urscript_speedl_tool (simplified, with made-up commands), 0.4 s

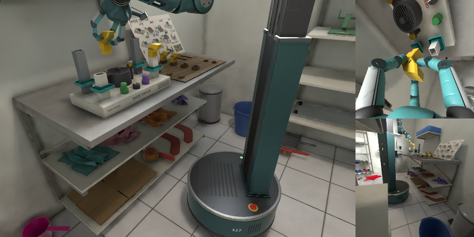R -250 136 800, -49 83 28, -15 23 -96, 30, tips 0 -28 153, 12 7 147, -25 14 153. Base. Camera 1199, -1 50 86, 100 2 0

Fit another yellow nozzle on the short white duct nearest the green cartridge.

speedl(in_tool([0.019, 0.131, 0.081, 0.00, -0.01, -0.01]), a=5)
rq_move(229)
set_thumb([0.000, 0.000, 0.000])
set_index([0.000, 0.000, 0.000])
set_middle([-0.002, -0.003, 0.000])
set_base([0.000, 0.000, 0.000])
